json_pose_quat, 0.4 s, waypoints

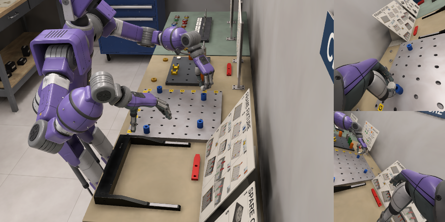R 388 -384 243, 14 10 -99, 81 56 17, 96, tips 15 -12 123, 21 106 124, 4 106 125, -13 107 122. L 527 151 71, 0 0 -100, -71 71 0, 17, tips 16 -30 124, 24 -63 125, 6 -61 125, -10 -42 56. Base. Camera 626 -1335 924, -15 82 -55, 99 15 -6
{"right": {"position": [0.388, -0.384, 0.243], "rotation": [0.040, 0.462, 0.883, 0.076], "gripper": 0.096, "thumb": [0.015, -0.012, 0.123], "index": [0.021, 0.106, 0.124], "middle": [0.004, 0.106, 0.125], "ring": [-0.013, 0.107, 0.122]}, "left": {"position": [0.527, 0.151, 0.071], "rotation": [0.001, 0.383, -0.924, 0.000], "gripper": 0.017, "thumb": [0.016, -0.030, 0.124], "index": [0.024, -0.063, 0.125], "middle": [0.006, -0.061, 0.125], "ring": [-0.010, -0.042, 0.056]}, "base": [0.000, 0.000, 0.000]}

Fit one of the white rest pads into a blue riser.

{"right": {"position": [0.388, -0.383, 0.243], "rotation": [0.040, 0.462, 0.883, 0.077]}, "left": {"position": [0.528, 0.147, 0.063], "rotation": [0.000, 0.383, -0.924, 0.002], "gripper": 0.002, "thumb": [0.016, -0.041, 0.121], "index": [0.023, -0.058, 0.124], "middle": [0.006, -0.055, 0.123]}}
